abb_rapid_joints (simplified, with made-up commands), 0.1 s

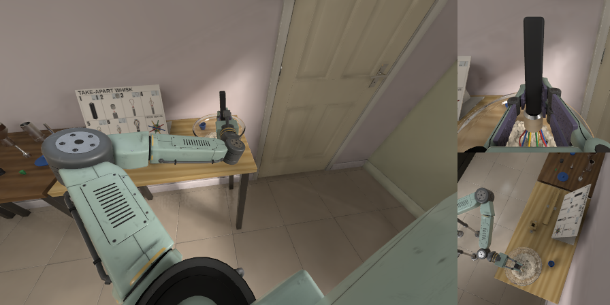R joints -27 107 104 125 -2 -78 69, 789 -290 199, 95 -31 0, -31 -95 0, 22. Torso joints 608. Base. Camera 230 -37 543, 65 -33 -69, -45 -89 0
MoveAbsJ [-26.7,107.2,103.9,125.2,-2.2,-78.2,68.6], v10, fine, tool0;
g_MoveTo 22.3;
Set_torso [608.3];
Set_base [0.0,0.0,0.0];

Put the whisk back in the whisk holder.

MoveAbsJ [-32.5,108.6,104.2,127.5,-0.6,-74.8,66.9], v300, fine, tool0;
g_MoveTo 0.3;
